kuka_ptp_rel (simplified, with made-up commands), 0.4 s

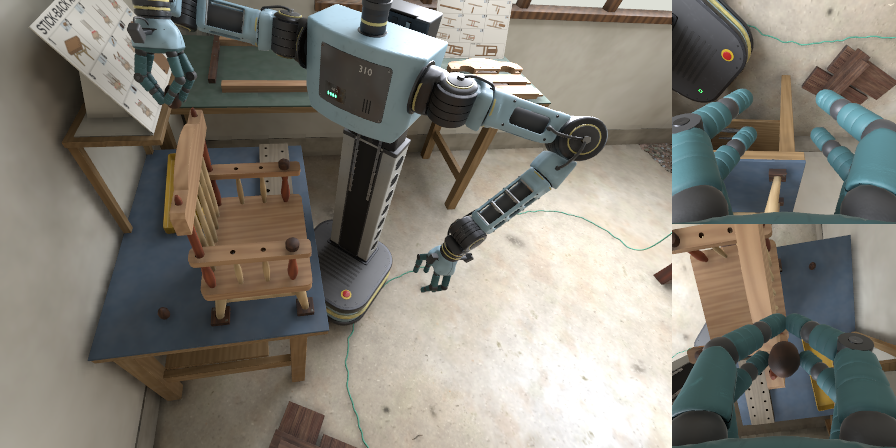R joints 101 58 -65 106 -79 102 -74, 465 -221 1210, 26 20 -94, 58 -81 -1, 0, tips 19 -5 131, 19 8 130, -19 20 131, -19 -20 131. L joints 86 110 -146 124 -128 32 73, 198 380 745, 15 -15 -98, 71 71 0, 50, tips 19 33 131, 19 -33 131, -19 -33 131, -19 33 131. Torso joints 724. Base. Camera 807 381 1595, -56 -30 -77, -56 82 9

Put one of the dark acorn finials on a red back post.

R: PTP_REL {A1 1.69, A2 -18.29, A3 -3.98, A4 -16.95, A5 -7.25, A6 -2.26, A7 4.08}
L: PTP_REL {A1 -0.03, A2 0.06, A3 0.00, A4 0.04, A5 -0.05, A6 -0.01, A7 -0.01}
L: GRIP(49.5)
